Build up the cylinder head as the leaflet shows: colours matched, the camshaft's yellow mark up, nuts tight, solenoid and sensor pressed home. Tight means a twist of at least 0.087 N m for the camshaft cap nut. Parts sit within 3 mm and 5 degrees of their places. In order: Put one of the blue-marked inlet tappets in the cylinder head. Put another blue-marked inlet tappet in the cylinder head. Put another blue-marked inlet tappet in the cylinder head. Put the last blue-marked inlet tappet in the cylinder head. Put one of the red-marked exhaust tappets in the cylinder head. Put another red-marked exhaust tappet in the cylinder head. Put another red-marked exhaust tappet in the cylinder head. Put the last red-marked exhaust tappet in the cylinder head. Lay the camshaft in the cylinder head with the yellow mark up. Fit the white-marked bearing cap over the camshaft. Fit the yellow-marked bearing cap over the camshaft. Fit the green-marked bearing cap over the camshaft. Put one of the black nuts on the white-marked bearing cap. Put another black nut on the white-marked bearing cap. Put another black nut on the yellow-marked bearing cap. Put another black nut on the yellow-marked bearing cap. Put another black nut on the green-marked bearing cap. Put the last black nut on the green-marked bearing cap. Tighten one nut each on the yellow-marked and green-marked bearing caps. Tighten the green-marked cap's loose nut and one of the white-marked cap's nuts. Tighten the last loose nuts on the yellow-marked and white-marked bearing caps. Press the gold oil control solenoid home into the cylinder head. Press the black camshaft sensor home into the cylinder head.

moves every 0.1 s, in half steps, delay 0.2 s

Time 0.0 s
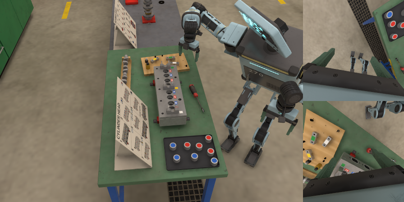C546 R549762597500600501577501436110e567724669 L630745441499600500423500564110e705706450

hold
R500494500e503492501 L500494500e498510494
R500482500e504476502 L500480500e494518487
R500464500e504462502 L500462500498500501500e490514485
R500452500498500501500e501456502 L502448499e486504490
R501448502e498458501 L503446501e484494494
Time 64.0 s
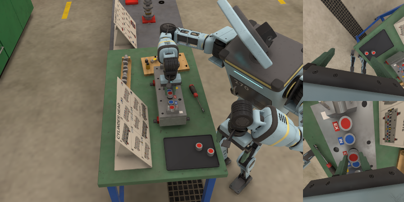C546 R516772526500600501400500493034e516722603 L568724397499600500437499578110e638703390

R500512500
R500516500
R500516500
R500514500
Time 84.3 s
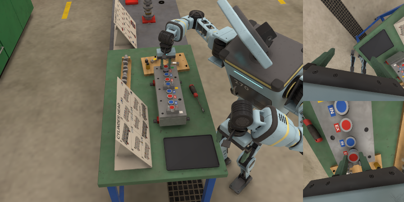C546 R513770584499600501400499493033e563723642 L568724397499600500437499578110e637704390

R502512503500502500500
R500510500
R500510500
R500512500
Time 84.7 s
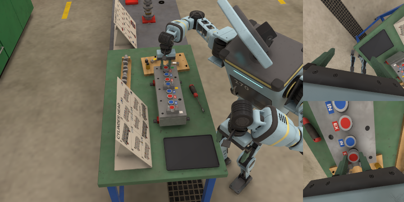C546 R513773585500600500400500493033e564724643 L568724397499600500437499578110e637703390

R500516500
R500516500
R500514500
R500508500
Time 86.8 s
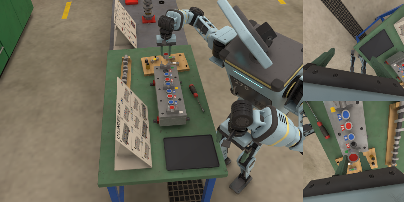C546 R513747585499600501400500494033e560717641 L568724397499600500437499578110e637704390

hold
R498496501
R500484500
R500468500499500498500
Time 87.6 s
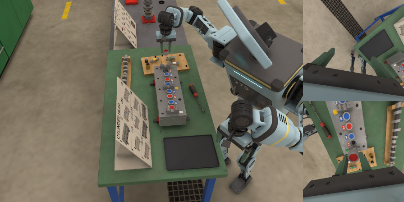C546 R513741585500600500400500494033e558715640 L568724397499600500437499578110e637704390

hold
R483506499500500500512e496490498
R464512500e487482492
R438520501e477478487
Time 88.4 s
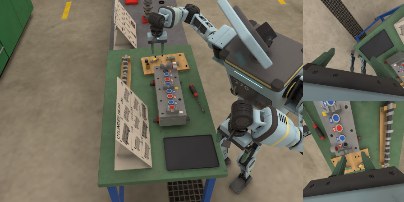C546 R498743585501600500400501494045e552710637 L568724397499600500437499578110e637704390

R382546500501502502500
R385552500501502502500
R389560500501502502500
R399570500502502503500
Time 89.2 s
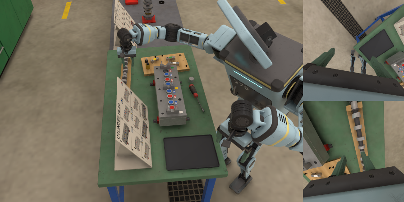C546 R452768585501600500400501497045e523727614 L568724397499600500437499578110e637704390

R481560501
R491544501501502502500
R496528501
R497516499
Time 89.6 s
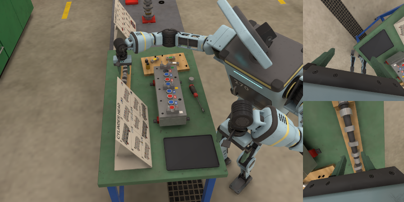C546 R446783585501600500400501497045e519732607 L568724397499600500437499578110e637704390

hold
hold
R500500500
hold
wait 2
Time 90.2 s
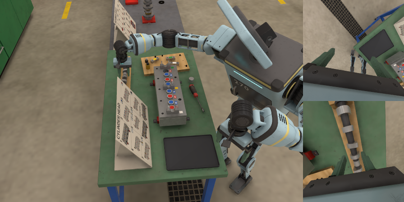C546 R445786585500600500400500498045e519734606 L568724397499600500437499578110e637704390

R501512497
R499526496500498500500
R498538494
R499540496
R501536497
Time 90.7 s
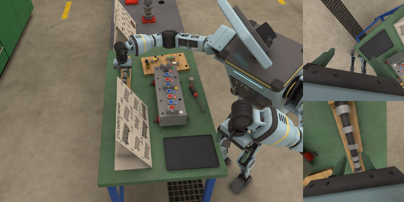C546 R445788584500600500400500498045e519734606 L568724397499600500437499578110e637704390

R500528500
R500518500
R500510500
R500506500
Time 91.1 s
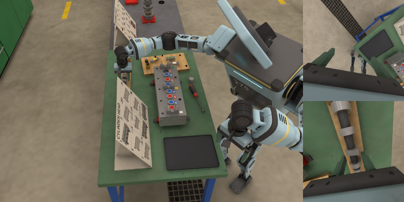C546 R445796584500600501400500497045e519737605 L568724397499600500437499578110e637704390

hold
hold
hold
R500498500500500500460
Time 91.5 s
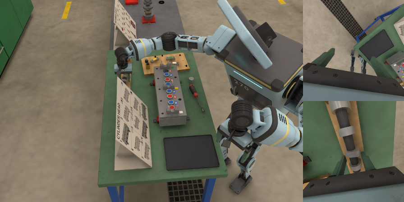C546 R445797583500600500400500497045e519737605 L568724397499600500437499578110e637704390

R500498500500500500460
R500500500500500500461
hold
hold
hold
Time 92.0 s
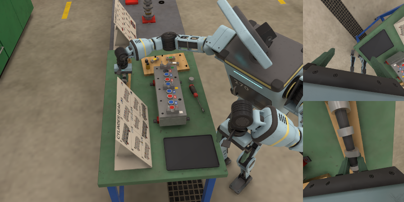C546 R445797583500600500400500497022e519737605 L568724397499600500437499578110e637704390

R500494500
R500480500503500501500
R500454500506500501500
R500422500
R500398500504500502500
R502380499503500501500
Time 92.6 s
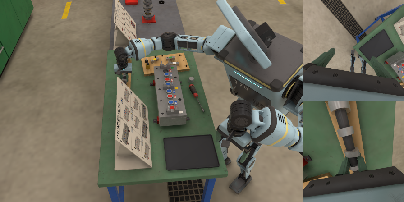C546 R445795584501600503400501497022e519737605 L567724398500600500437500578110e637704390

R500378500504500499500
R499378498503500501500
R501384497504500502500
R501384497504500502500
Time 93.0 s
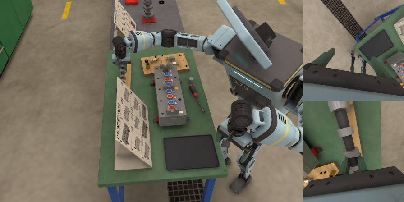C546 R445773584500600506400501497022e517731604 L567724398500600500437499578110e637704390

R502394496504500499500
R503406493503500501500e488446479
R503416491503498501500e499434491
R512422482504498502500
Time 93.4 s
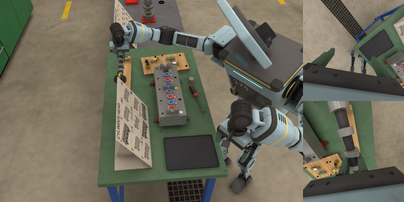C546 R445754584500600508400500497022e514724599 L567724398500600500437499578110e637704390

R525426462
R541444439503500501500
R555466424e514456514
R566484419500496500500e515472519
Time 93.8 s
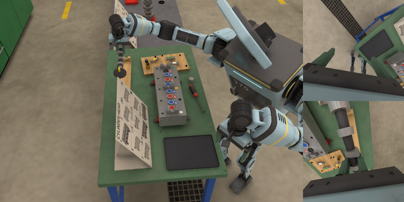C546 R447737580500599511400500497022e514713598 L567724398500600500437499578110e637704390

R574488424e512486518
R583490430e511492517
R588486434e511496517
R591488442499496498500e509496513
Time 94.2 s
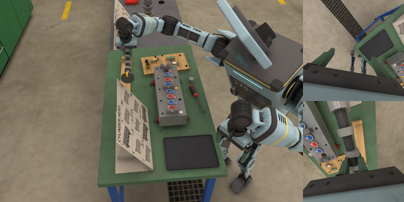C546 R460735565500599512400500496022e517708602 L567724397500600501437499578110e637704390

R592486443e508490509
R593488445e504492502
R594488447e500496500
R594486447e497488492
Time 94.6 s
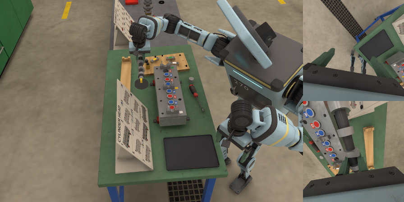C546 R477735554500599512400500495022e519707606 L567724397499600500437499578110e637704390

R594488447499496498500e495488489
R591490449e493484483
R589488450e492478477
R576498459e492482477
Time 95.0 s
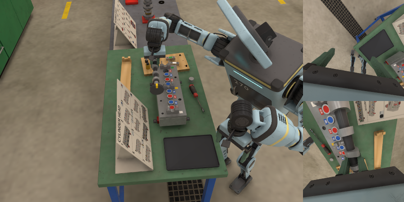C546 R499735542499599512400500495022e519705605 L567724397500600500437499578110e637704390

R558518468e493494486
R534542482e494510494
R516562492e496518501
R503570498e496526505
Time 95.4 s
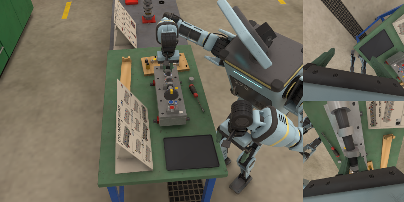C546 R514737533499599512400500494022e518703601 L568724397500600500437499578110e637704390

R502562499e497522507
R502544499e498516504
R502526499e498508501
R502514499e499500498
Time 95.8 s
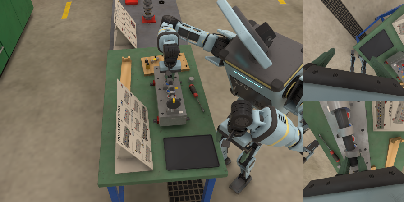C546 R516751533499599511400500494022e517708602 L567724398499600500437499578110e637704390

R502502499
hold
hold
R502490499
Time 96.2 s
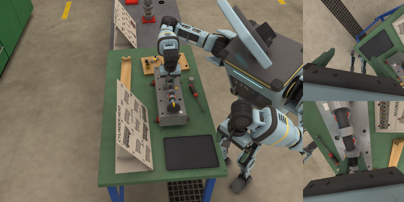C546 R516759532499599511400500494022e517710603 L567724397499600500437499578110e637704390

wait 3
R501490502
hold
R501490502497500499500
R502492499493498500500
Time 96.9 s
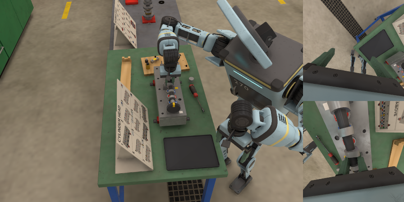C546 R516759532499599511400500494022e517710603 L567724397500600500437499578110e637704390

R502492499490498499500
R501492502491500501500
R501496502
R503506501500500500500
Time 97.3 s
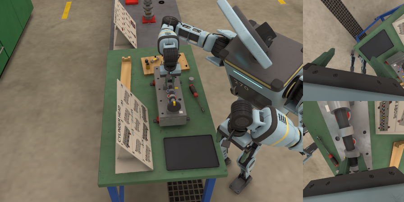C546 R516760532500600505400500493022e518711606 L567724397499600500437499578110e637704390

R502516499
R500520500
R501522502
R504524502
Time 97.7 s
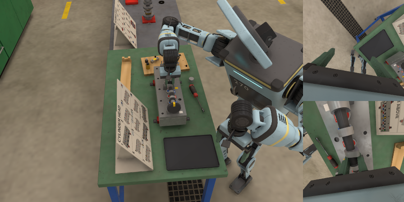C546 R516764532500600504400500493022e519713607 L567724397500600500437499578110e637704390

R503520501
R502516499
R502510499
R503506501
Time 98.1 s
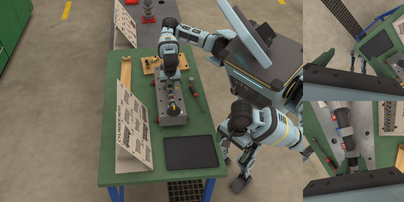C546 R516770533500600504400500493022e519715607 L567724397500600500437499578110e637704390

R501502502
R501500502
R501500502
R501500502
